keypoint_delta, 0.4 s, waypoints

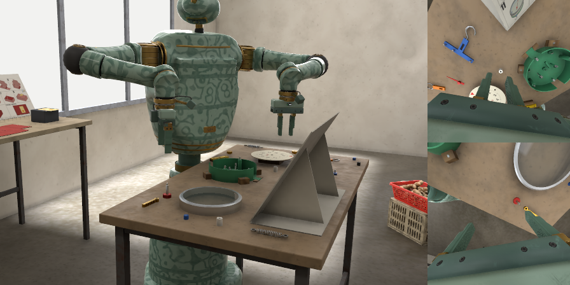R -151 306 1398, -1 100 1, 28 1 -96, 110. L 270 296 1619, -1 100 1, -99 -1 -13, 30. Base. Camera 458, 0 21 98, 100 -2 0

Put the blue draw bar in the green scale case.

R500500500 L633582510503501516501500479 B500500500
